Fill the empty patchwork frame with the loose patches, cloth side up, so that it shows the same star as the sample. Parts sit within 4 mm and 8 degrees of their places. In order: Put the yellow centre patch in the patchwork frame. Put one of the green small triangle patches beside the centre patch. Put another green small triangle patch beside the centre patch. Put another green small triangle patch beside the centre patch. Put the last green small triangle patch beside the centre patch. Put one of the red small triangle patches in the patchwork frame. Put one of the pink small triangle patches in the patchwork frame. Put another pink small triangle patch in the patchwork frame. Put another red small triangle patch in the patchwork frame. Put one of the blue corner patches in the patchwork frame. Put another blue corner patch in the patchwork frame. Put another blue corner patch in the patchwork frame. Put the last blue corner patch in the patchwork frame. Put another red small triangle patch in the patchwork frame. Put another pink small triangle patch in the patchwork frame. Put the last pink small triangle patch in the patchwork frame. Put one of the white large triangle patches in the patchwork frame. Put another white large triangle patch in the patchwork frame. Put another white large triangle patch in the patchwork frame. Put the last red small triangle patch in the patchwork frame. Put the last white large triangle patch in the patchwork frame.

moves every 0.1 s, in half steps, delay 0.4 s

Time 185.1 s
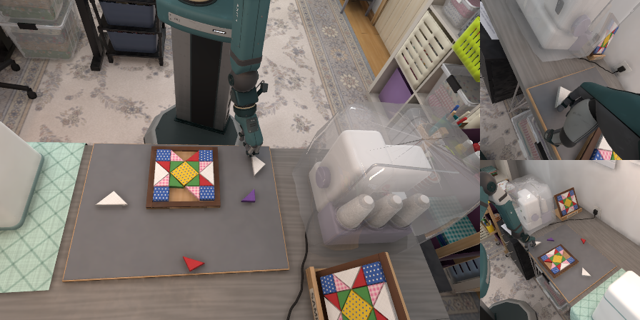C555 R531686389489598516545519413028t515517624i515576625m507543574e512544422

R518488500
R503478499498498499500
R502482487494496499500
R508492468487492498500
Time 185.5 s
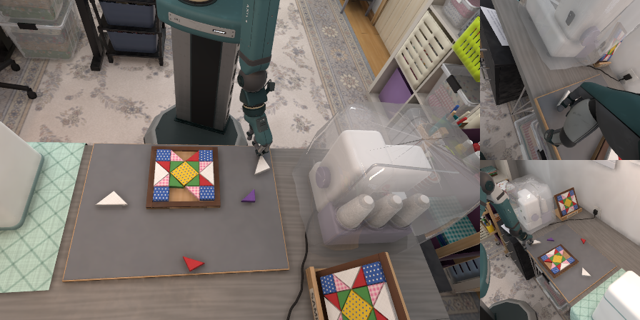C555 R539686390488598516551520416028t515517624i515576625m507543574e516544424

R517500446479488497500
R518504433472484498500
R517508441474486499500
R511512459483490499500
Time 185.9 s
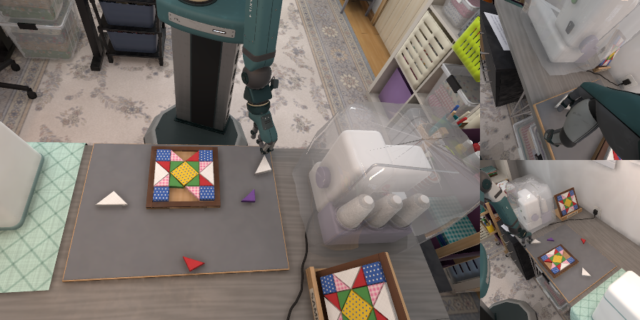C555 R541683389488598514553518417028t515517624i515576625m507543574e516542426

R505508480489496499500
R501504494496498500500
hold
hold
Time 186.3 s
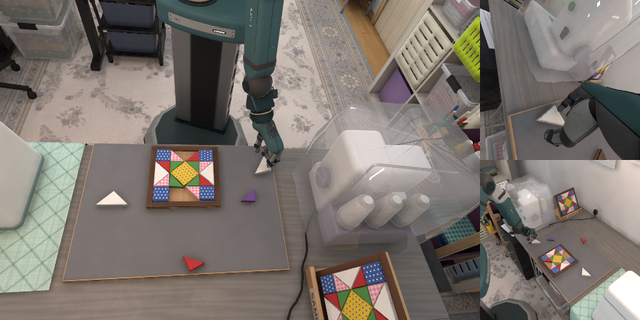C555 R545683376489599496562504421028t515517624i515576625m507543574e516546422

hold
R500504500
R500502496496494505500
R500502491492488507500
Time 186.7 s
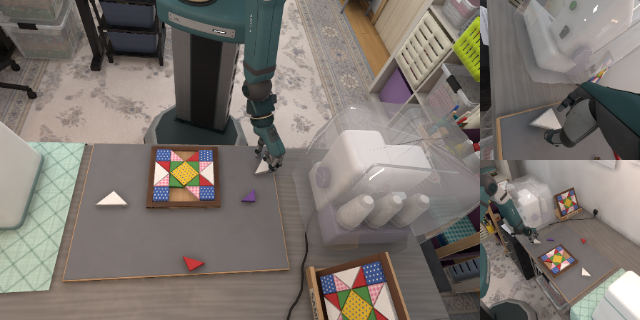C555 R545684373489599491564500423028t515517624i515576625m507543574e516548421

R498502495495490506500
hold
hold
hold
R500516500t500505500i500495500
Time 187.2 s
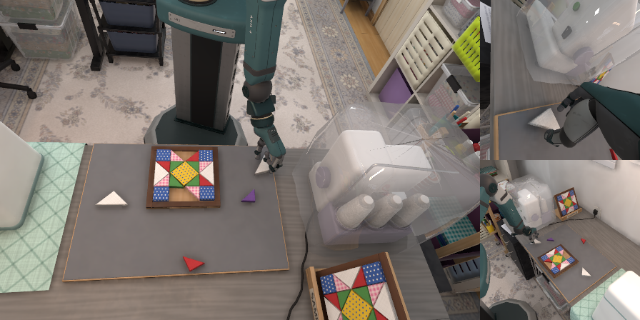C555 R545684372487598488567500426028t515517624i515576625m507543574e517548421

R500528500
R501524498t500505500i500495500
R501512498t500504500i500495500
Ri500495500
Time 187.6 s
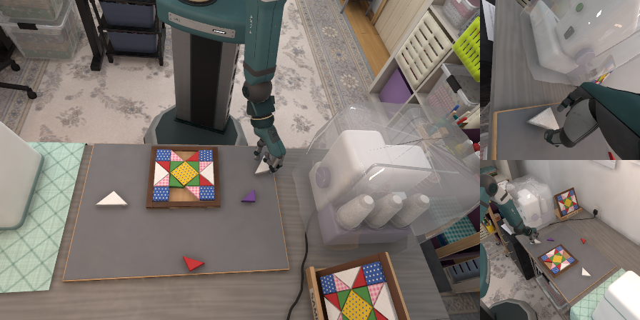C555 R545684372486598487568500427027t515517624i515576625m507543574e517548421

Rt500503500i500495500
Rt499500500i500498499
R497502501501502498500t500503500i500496499m500500498
R496502498506514492500t500503499m500500497
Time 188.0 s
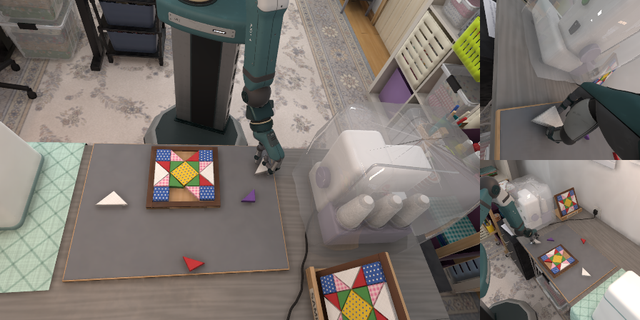C555 R545688372486598487568500427019t515523624i515570626m507543574e518552419

R497502496512530484500t500505499i500496499m500500497
R497502496515538478500m500500497
R495502497516540476500
R495502497514540476500m500500498
R495502497510538474500t501504500
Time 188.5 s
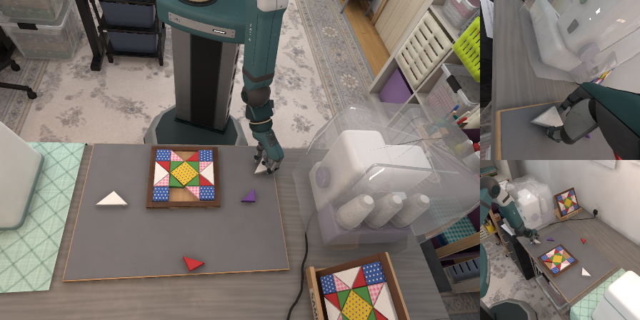C555 R545688372488599490565500424017t515524624i515567625m507543572e517552419

R494502499507538475500
R494504499507536475500
R496502498505522485500
R498500499t500503499i501496500
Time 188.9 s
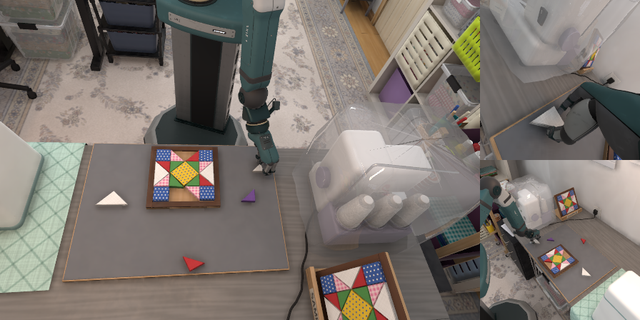C555 R545688372502600501544500410017t515524624i515567625m507544569e516552418

R499484502
R497468501498500499500
R493462501t500504499
R483462503500502500500
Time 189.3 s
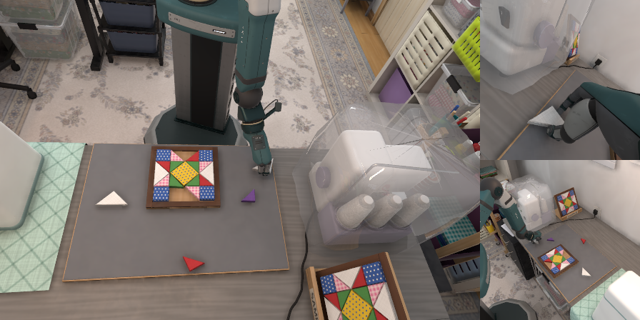C555 R544688371521598504518500402015t515525624i515566625m507543568e515553417

R456468508502508501500
R427478514502514501500
R400490519499518502500
R383498522499522502500
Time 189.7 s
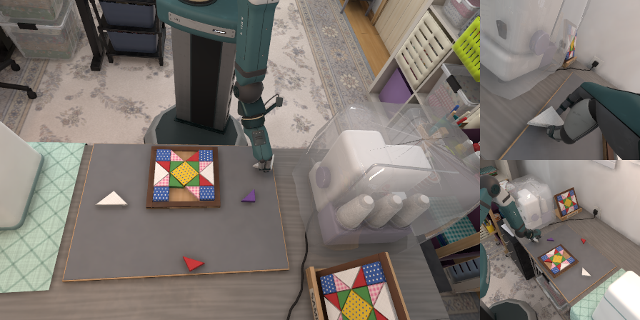C555 R544682372522598503517499401015t515525624i515566626m507543568e513548419

R379502522501526503500
R376502523501528503500
R374504524501530503500
R374504523501530503500
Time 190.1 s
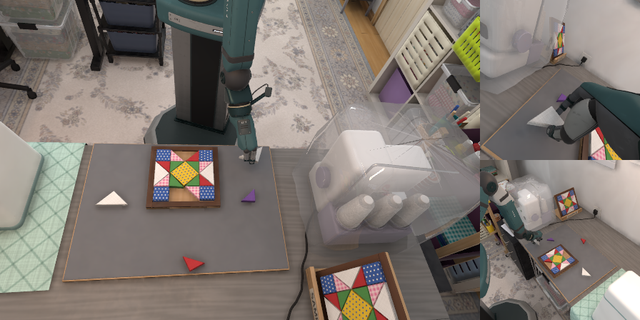C555 R533677374522598502510500400015t515525624i515566626m507543568e505541421

R384508521501528503500
R398512518499526502500
R426522512499520502500
R453526506501512503500
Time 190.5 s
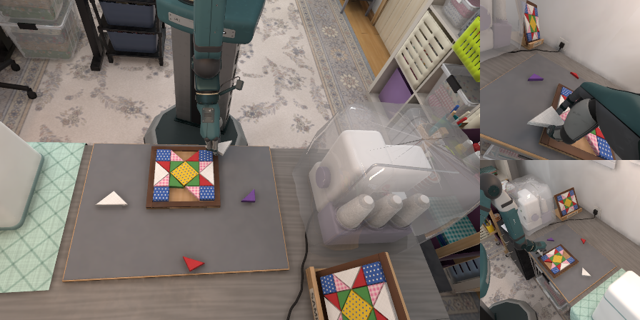C555 R504677380521598498488500401015t515526624i515566626m507543568e492539420

R476520504
hold
hold
R498502499
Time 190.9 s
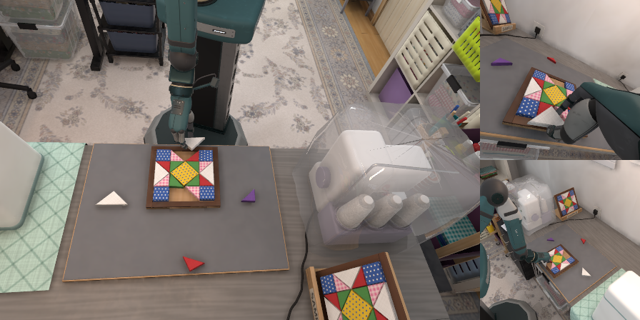C555 R484679383519598494470500405015t515526624i515566626m507543568e480541418

hold
hold
R498508499
R498514499
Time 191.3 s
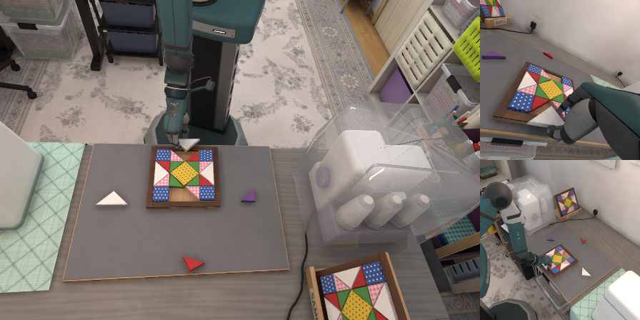C555 R481681384518598494468500405015t515526624i515566626m507543568e478543416

R498516499
R498514499
hold
R500504500
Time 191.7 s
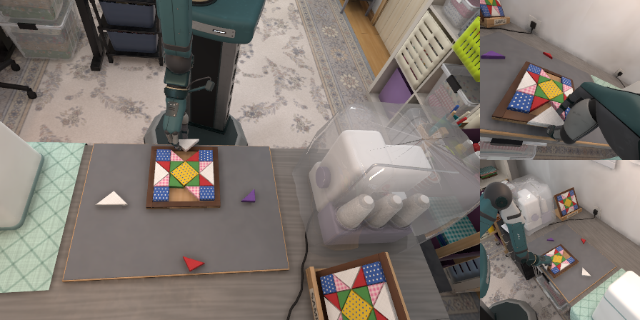C555 R481682384518598494468500405015t515526624i515566626m507543568e477543416

hold
hold
Rt500502500i500498500
Rt500501500i500499500
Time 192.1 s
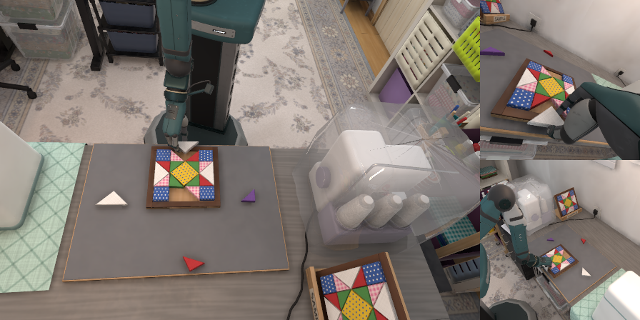C555 R481684384518598494468500405015t515526624i515566626m507543568e477545414

Rt500498500i500502500
Rt500496500i500504500
hold
Rt500499500i500504500m500500502
Rm500500504
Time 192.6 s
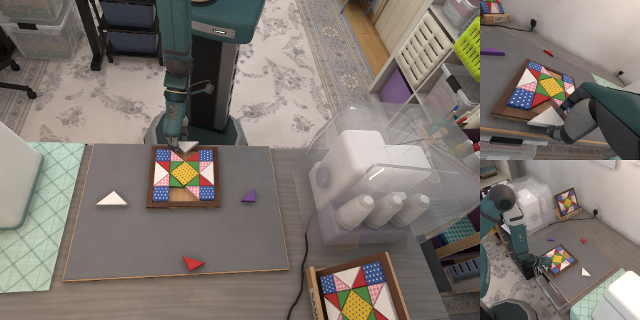C555 R481684384518598494468500405015t515525624i515567626m507543568e477545414

Rm500500504
R500502500496500500500m499500503
R499500502488500501500t500499500m499500502
R500498504481500502500
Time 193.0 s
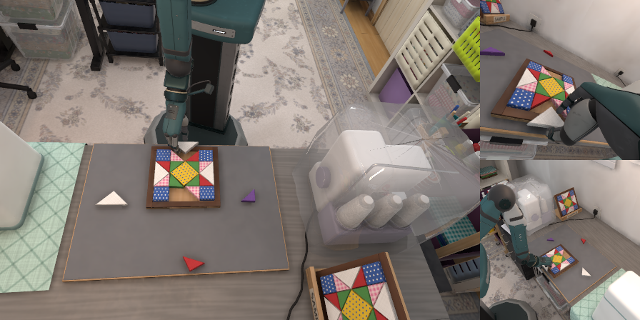C555 R481684384518598494468500405020t515522624i515571626m507543568e477545414

R500498504479500501500i500499499
R501500498484500501500
R502502490m500500501
R503502484
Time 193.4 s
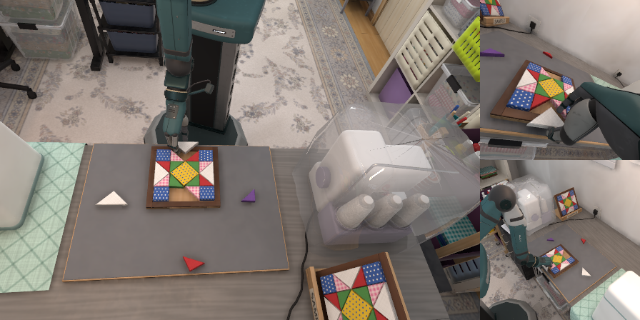C555 R481684384518598490468496405021t515522624i515573626m506543573e477546413

R501502483
R501502483500500500500
R502502486
R502502486
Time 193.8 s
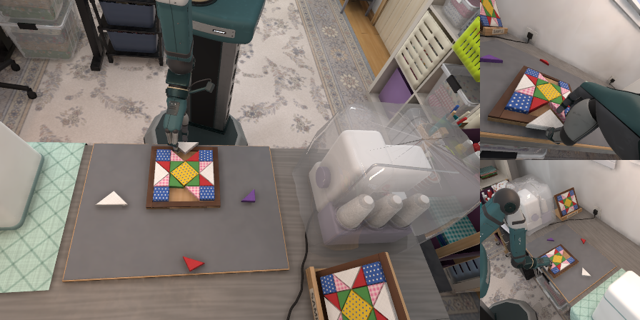C555 R481683383517596480468486406021t515521624i516572625m506543574e477550411

R501502485
R501502489500500500500
R501502494
R500502496
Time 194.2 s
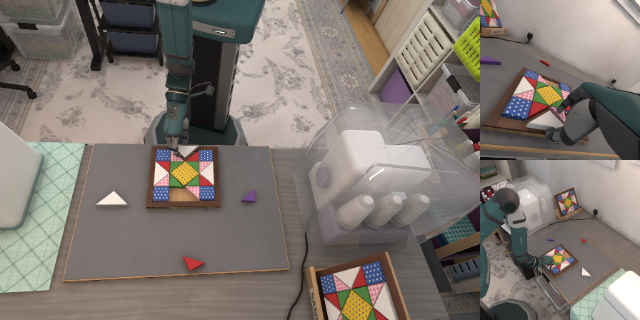C555 R481683379517596480469486406021t515521624i516572625m506543574e477550411

hold
R500496500
R500486504
R499484506
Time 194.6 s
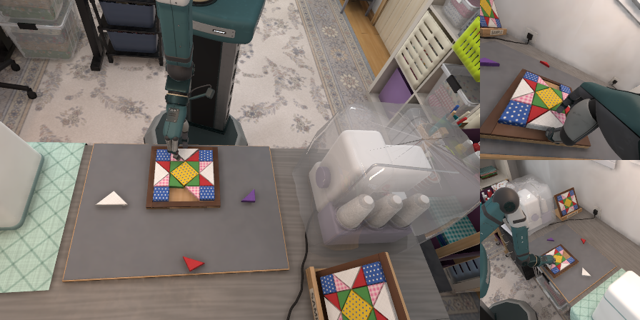C555 R482683377517596480469486406021t515521624i516572625m506543574e478550411

hold
hold
hold
R502492487503496504500t500502500i500499500m500500499
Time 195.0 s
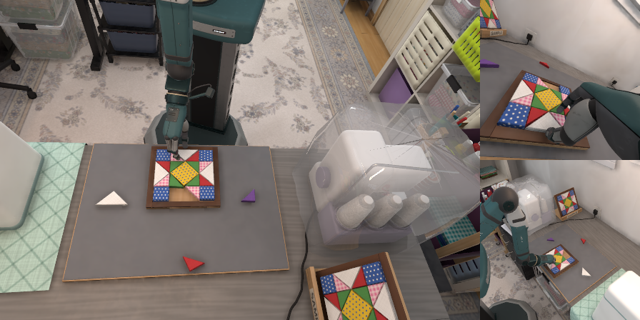C555 R482682377517596480469486406021t515521624i516572625m506543574e478548412

R504482469506492507500t500504500i500498500m500500497
R508484442512484512500t500502500i500499500m500501500
R510492418516478517500t500503500i500498500m500500499
R511498397519472520500t500498500i499501500m500500502
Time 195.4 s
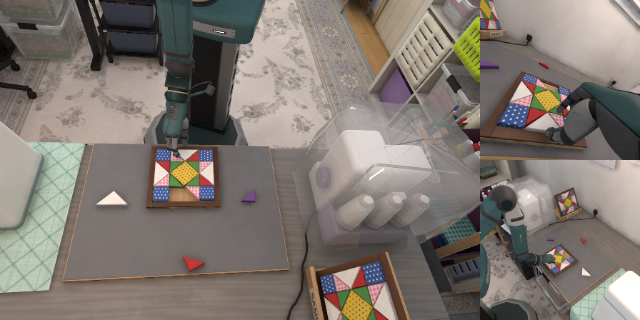C555 R481681377517596480469486406021t515521624i516572625m506543574e478547413

R513500384520468523500
R514500381518466522500
R514500381518466522500
R515500383517464521500
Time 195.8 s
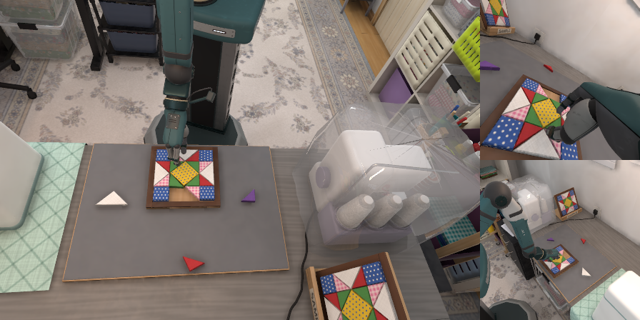C555 R483678366511599489480491402018t515524624i516570625m506544573e479543416

R515500383515464520500
R513502382511464519500
R514504385508462519500
R515508394508464517500
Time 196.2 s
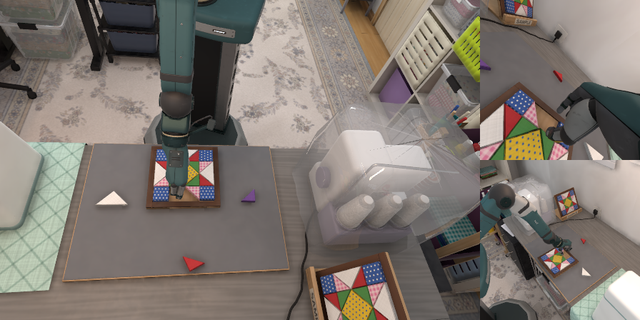C555 R484678344497600503502503400020t515522624i515572625m506543574e482548412

R512512408505470513500
R508520437502480510500
R504526464499488506500
R501518483
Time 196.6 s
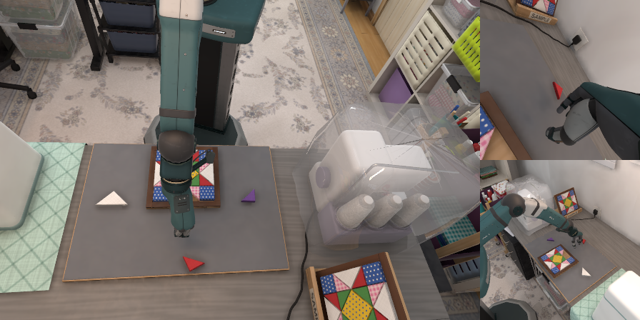C555 R487678317478597512531518407020t515522624i515572625m506543574e484564403

hold
hold
hold
R501510498
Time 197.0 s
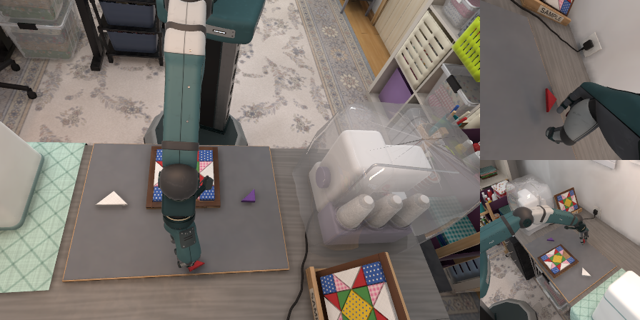C555 R488681303469594511544525413020t515522624i515572625m506543574e486583398

R501518498
R500522500500500500500
R501520503
R512514512500498500500
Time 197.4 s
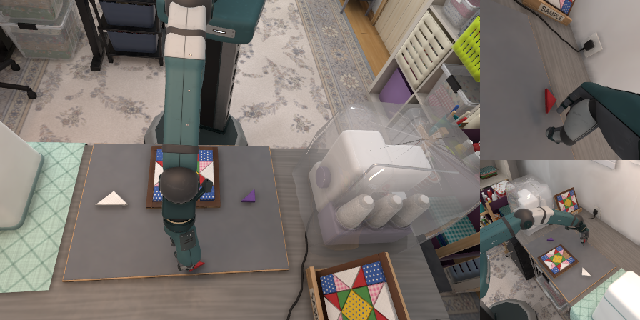C555 R488682302468594510545524414020t515522624i515572625m506543574e486584398

R523506522500496500500
R527502526500496500500
R526502524500496500500
R525502518500496500500
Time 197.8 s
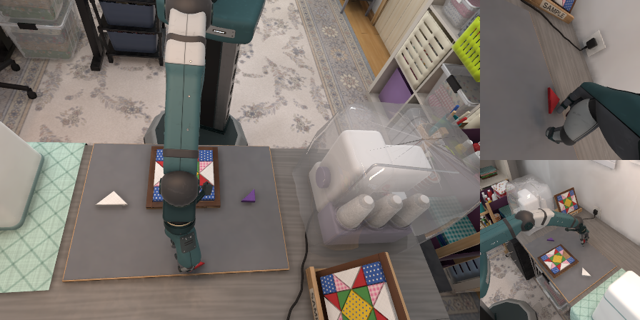C555 R488686302469594510545524414020t515522624i515572625m506543574e486587397

R524498514500496500500
R514488507
R504478500500498500500
R510482494491498500500
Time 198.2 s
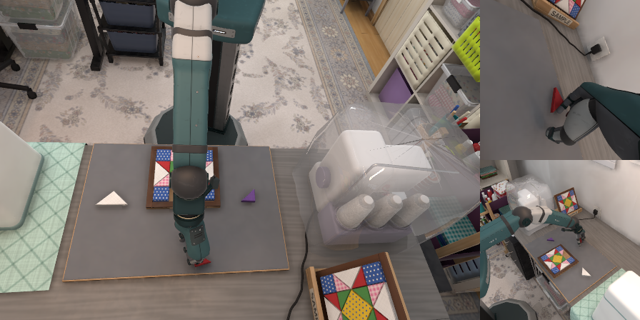C555 R493686306468594509547524415020t515522624i515572625m506543574e488582398

R523492489481496498500
R541498479469494496500
R553500472458492496500
R561502469452492493500
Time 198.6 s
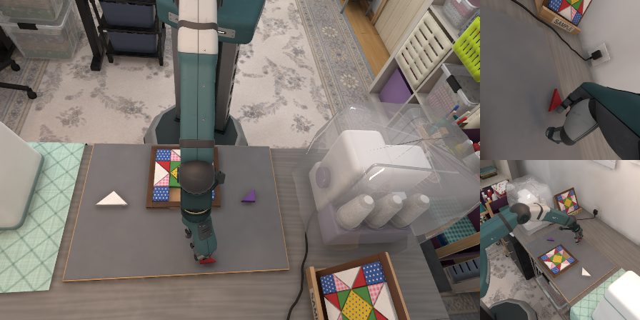C555 R497684308468594508549523416020t515522624i515572625m506543574e490578399

R560502471452492493500
R549504477463492494500
R534504485473496496500
R519502492486498498500
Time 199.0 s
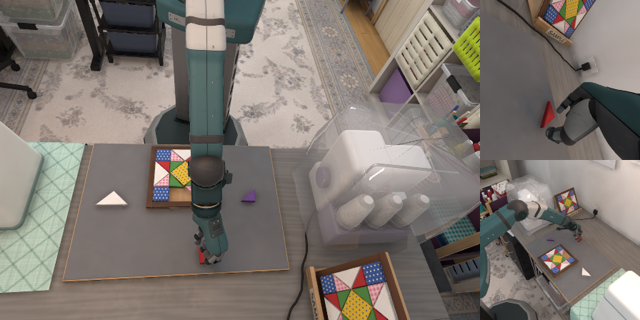C555 R503682304470595490552508415020t515522624i515572625m506543574e493575400

hold
R502502501498500499500
hold
R500502500
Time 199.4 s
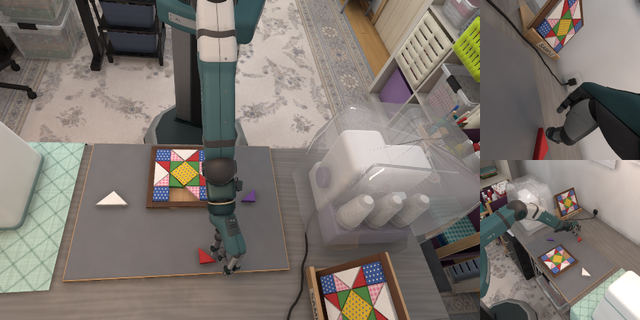C555 R514682297475589461556481420020t515522624i515572625m506543574e497578400

R500504500
R500512500
R499516502
R499506511
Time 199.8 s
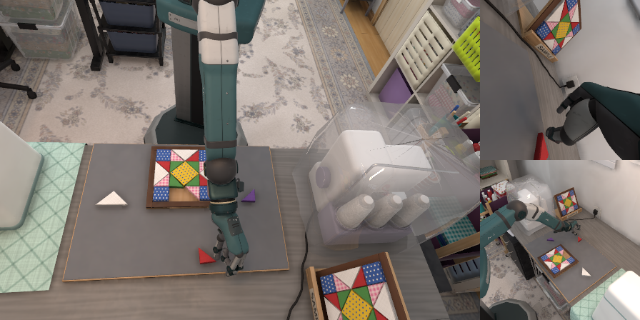C555 R516682296476587457557477421020t515522624i515572625m506543574e498578400

R500490518
R502488514
hold
hold
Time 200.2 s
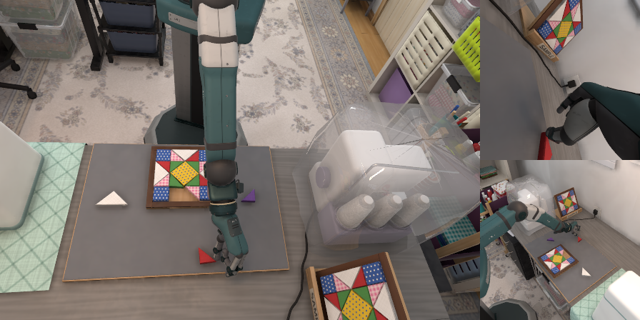C555 R516684297476587457557477421020t515522624i515572625m506543574e498580400

hold
R499510502
R500518500
R498522499
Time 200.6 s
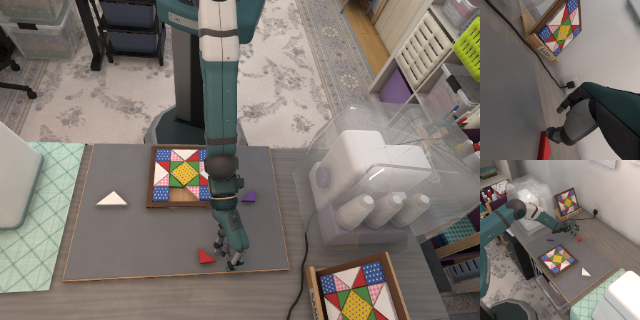C555 R516682299477587457557477421020t515522624i515572625m506543574e498576401

R497520496
R492514483
R488506470500502500500
R482504467500504500500
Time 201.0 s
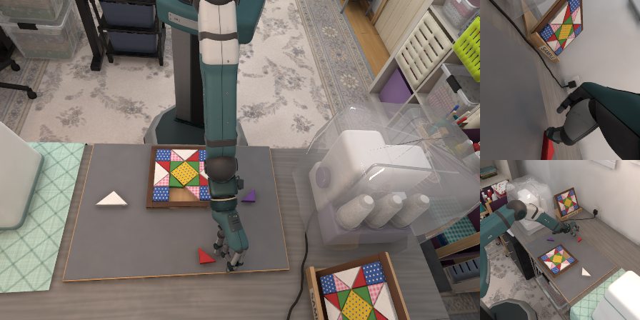C555 R516684299477587457557477421020t515522624i515572625m506543574e498578400

R481502471
R479502475500504500500
R477500478500504500500
R473502483500504500500
